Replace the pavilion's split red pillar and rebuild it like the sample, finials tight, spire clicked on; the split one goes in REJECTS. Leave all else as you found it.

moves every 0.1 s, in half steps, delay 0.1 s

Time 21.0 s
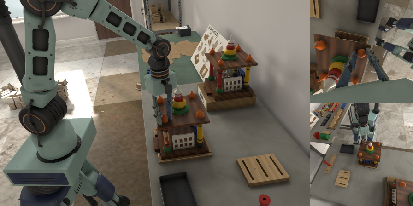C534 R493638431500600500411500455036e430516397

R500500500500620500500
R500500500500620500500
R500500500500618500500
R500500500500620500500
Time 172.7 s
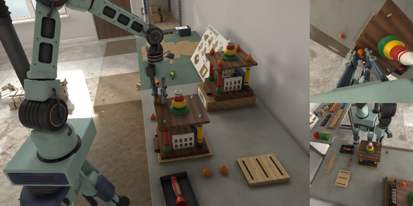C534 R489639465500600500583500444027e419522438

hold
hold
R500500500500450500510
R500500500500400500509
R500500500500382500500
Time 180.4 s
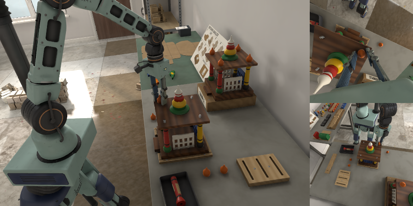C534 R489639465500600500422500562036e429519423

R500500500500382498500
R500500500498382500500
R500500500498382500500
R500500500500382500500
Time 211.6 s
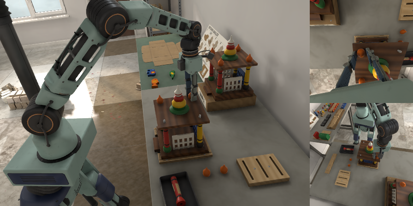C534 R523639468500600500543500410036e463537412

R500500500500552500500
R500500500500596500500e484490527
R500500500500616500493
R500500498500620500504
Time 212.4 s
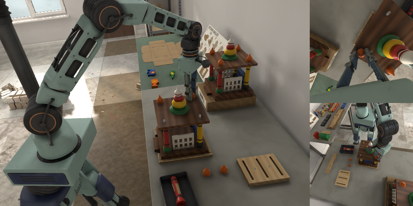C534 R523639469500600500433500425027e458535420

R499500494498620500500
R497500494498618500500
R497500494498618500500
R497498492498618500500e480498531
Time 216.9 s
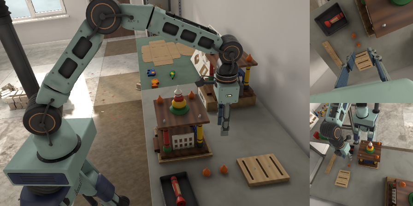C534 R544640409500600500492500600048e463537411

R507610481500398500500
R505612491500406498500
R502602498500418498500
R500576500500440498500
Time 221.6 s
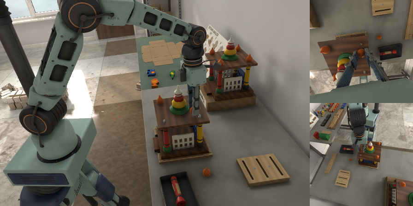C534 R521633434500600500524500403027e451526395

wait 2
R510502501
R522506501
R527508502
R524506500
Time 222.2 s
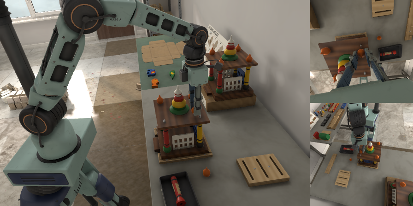C534 R524633434500600500525500403027e453528395

R514508500
R506512499
R502514500
R500512500
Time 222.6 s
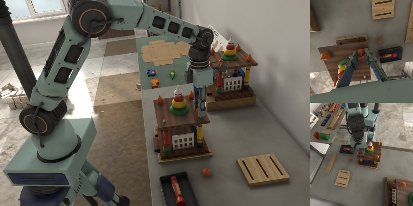C534 R527635434500600500525500403027e456530396

R498508500
hold
hold
R500506500
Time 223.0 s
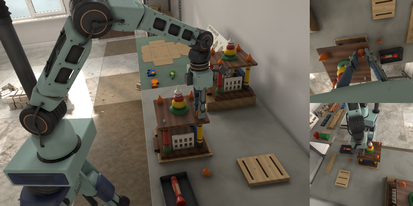C534 R527637434500600500524500403027e456530396

R500512500500508500500
R500510500500550500500
R498508500500594500500
R498508500500616500500
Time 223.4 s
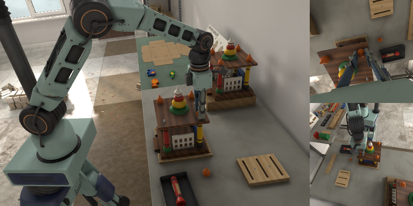C534 R527638434500600500509500400027e456530397

R498508500500620500500
R498508500502622500500
R498508500502620500500
R498508500500620500500e493496533
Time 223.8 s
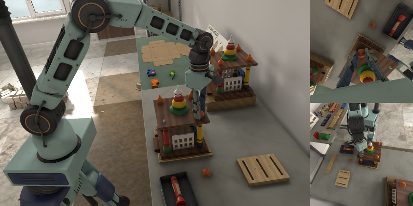C534 R527638434501600500429500429027e454529402

R498508500500620502500e493498535
R498508500502620500500
R498506500500620500500
R498506500500622502500
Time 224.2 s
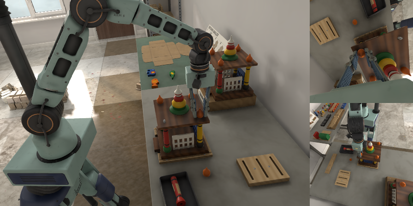C534 R527638434501600500401501511027e452528409

R498506500500622500500
R498506500500620500500
R498506500502620502500
R498506500502620500500
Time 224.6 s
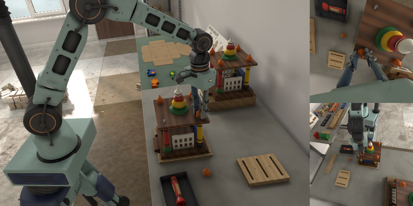C534 R527638434500600500447501585027e451528414

R498506500500622500500
R498506500500622502500
R498506500502620502500
R498506500502620500500
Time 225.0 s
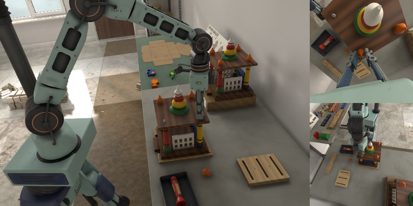C534 R527638434500600500534500594027e450528420

R498506500500620500500e493508535
R498506500500622500500
R498506500500620500500
R498506500502618500500
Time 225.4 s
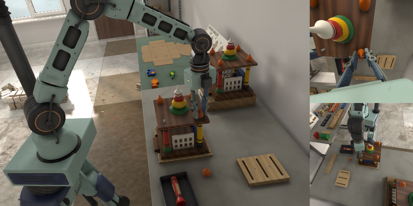C534 R527638434500600500595500532027e448530426

R498506500502620500500
R498506502500622500500
R498506502500612502500
R498506502500572502500
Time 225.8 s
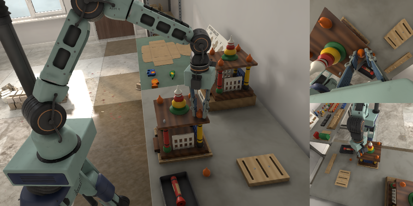C534 R527638433501600500585500447027e447532433

hold
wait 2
R500500500500500500500
hold
hold
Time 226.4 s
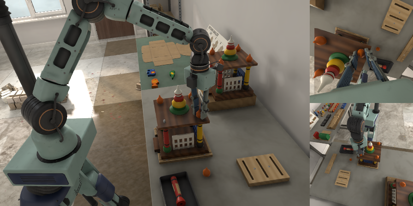C534 R527638433500600500564500423027e446533435

hold
R500504500500452500510
R498506502500402500500
R498506502498380500500
R500500500498380500500
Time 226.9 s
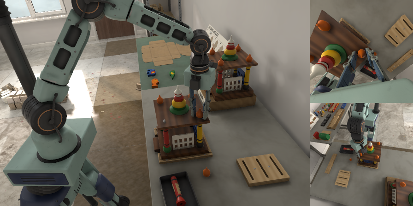C534 R527639434500600500592500460037e447532432

R500498500500382500500
R502498500500380500500
R500500498500380500500
R500500500500382500500
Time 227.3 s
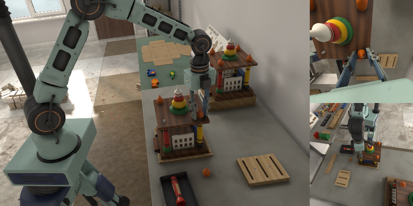C534 R527639434500600500588500547037e448530425

R500500500500382500500
R500500500500380500500
R500500500500380500500
R500500500498382500500
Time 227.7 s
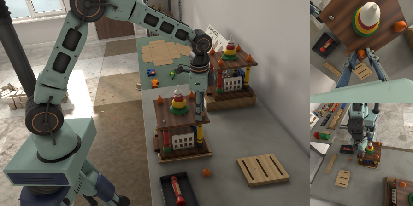C534 R527639434500600500518500598037e450528419

R500500500498380500500
R500500500500380500500
R500500500500382502500
R500500500500382500500
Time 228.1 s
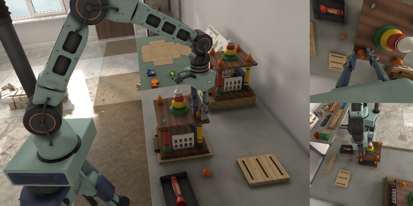C534 R527639434500600500434500575037e451528413

R500500500500382500500e505500481
R500500498498382500500
R500500500498382500500
R500500500500382500500
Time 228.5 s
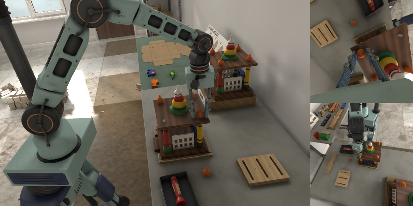C534 R527639434500600500400500495037e453528408

R500500500500382502500
R500500500500380502500
R500502500500380500500
R500500500500382500500
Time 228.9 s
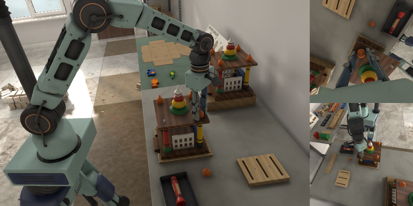C534 R527639434500600500442500419037e455529402

R498500500500382500500
R500500500500390500486
R500500500500434500500
R500500500500490500500
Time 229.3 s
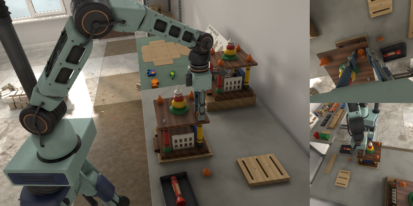C534 R527639434500600500520500402030e457531396

R500500502500552500500
R500500502500596500500
R500500500500614500495
R500500500500618500500
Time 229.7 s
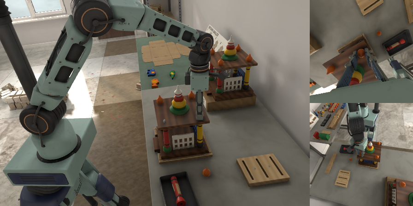C534 R527639434500600500474500403027e457530398

R500500500500618498500
R500500500500618498500
R500500498502618500500
R500500498502618500500
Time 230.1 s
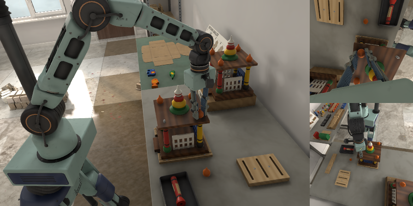C534 R527639434500600500409500460027e455529404

R498500498500618500500e487496534
R498500498498618500500
R498500498498620500500
R498500498500618500500
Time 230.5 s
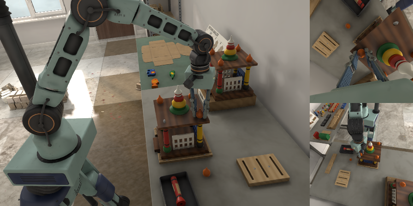C534 R527639434500600500411500546027e452528410

R496500499500618500500
R496500499500618500500
R496500499500618502500
R496500501500618502500
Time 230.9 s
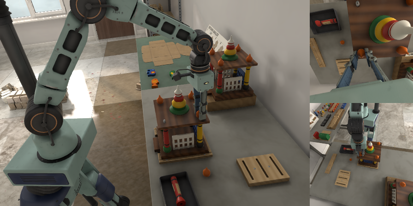C534 R527639434501600500480500598027e451528415

R496500501500618502500
R496500501500616500500
R496500501500618500500
R496500503500620500500
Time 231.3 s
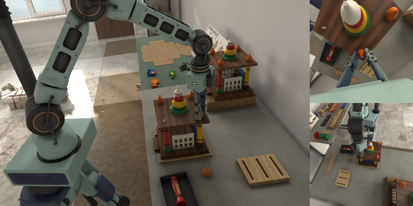C534 R527639433500600500564500577027e449529421

R496500503502618500500
R496500503502616500500
R496500503502618500500e493510535
R498500502500618500500
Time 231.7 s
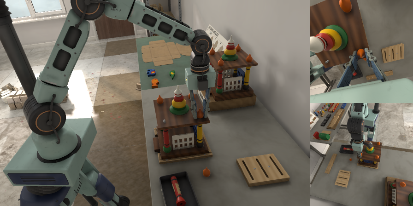C534 R527639433500600500600500498027e448530427

R499500504500618502500
R498500502500610500500
R498500502500568500500
R500500502500524500500
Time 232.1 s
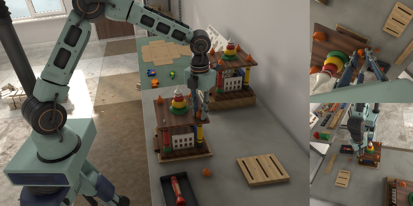C534 R527639433500600500567500425027e446532434

hold
hold
R500500502500448500510
R500500502500398500500
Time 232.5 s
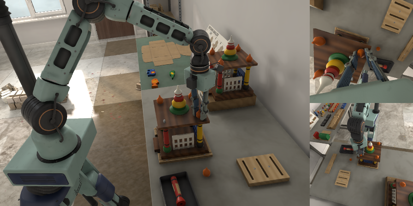C534 R527639433500600500566500425027e446533435

R500500502500380500500
R500498500500382500500
R500500500500382500500
R500500500500380500500
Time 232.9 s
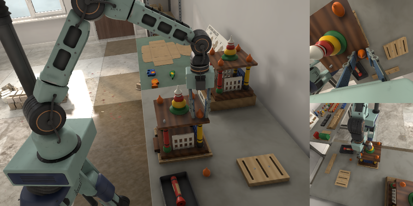C534 R527639434500600500600500504037e448531428

R500500498500380500500
R500500498500380500500
R500500500500382500500
R500500500500382500500
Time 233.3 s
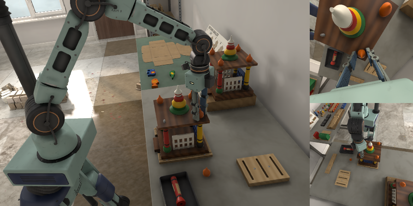C534 R527639434500600500559500581037e449529422

R500500500500382500500
R500500500500382500500
R500500500500380500500e505498481
R500500500500380500500
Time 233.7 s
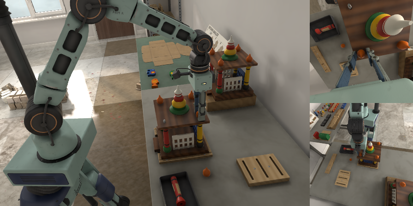C534 R527639434500600500473500596037e451528415

R500500500498382500500
R500500498498380500500
R500500500500380500500
R500500500500382500500
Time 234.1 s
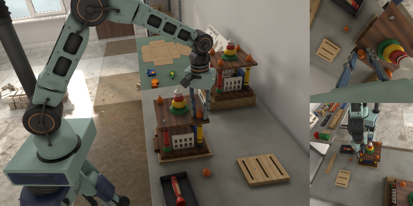C534 R527639434500600500408500539037e452528411

R500500500500382500500
R498500500500382500500
R500502500500382502500
R500502500500382502500
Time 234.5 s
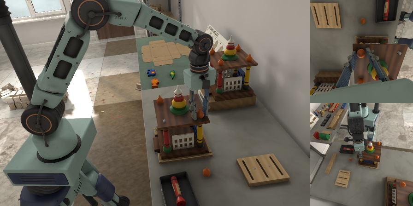C534 R527639434500600500412500452037e454528405

R500500500500380500500
R500498500500382500500
R500500500500382500500
R500502500500390500486
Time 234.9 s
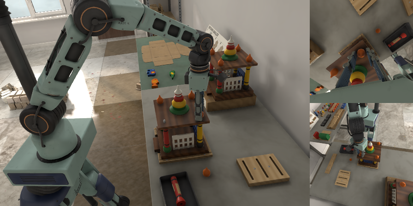C534 R527639434500600500482500402037e456530398

R500502500500434500500
R500500500500490500500
R500500502500552500500
R500500502500596500500
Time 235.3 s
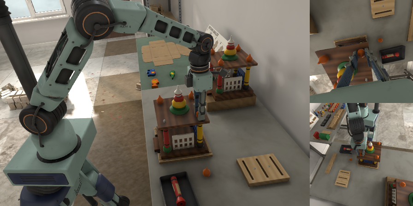C534 R527639434500600500515500401027e458531395

R500500500500616500494
R500500500500620500500
R500500500500618498500
R500500500500618498500e487492534
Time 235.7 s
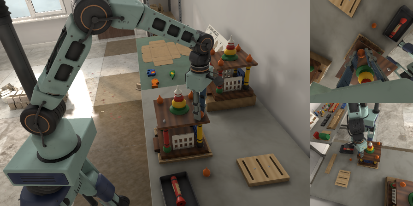C534 R527639434500600500435500424027e456530400

R500498500500618500500
R500498498500618500500
R498498498500618500500
R498498498500618500500
